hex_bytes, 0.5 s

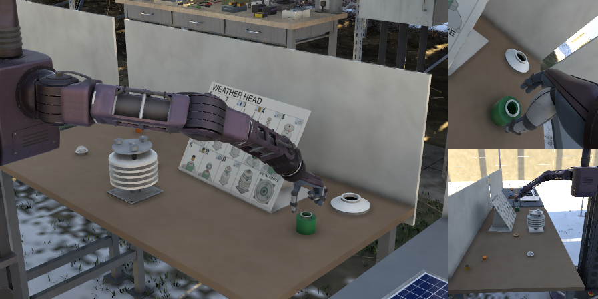R 204 717 1442, 3 100 2, 86 -3 51, 64, tips 12 1 105, 20 77 105, 5 78 105, -8 34 56, -18 33 50. Base. Camera 791, 0 36 93, 100 1 0

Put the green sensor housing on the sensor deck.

7F97FA910800800800340800800800800800800800800800800800800800800800800800800
